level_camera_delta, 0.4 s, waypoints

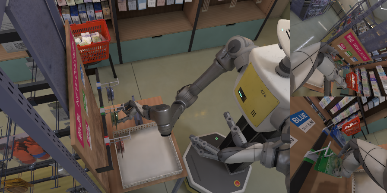R -134 935 532, -87 40 -30, -24 20 95, 29, tips 13 17 134, 17 76 135, 7 48 68, -11 47 60. L 192 580 290, -44 18 88, 79 -38 48, 104, tips 9 10 133, 25 -112 135, 6 -113 135, -11 -113 131. Camera 1252, 0 82 57, 100 0 0

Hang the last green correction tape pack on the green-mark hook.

R500500500500500500509t499493500i500510500m500499503r500498503 L500500500500500500500
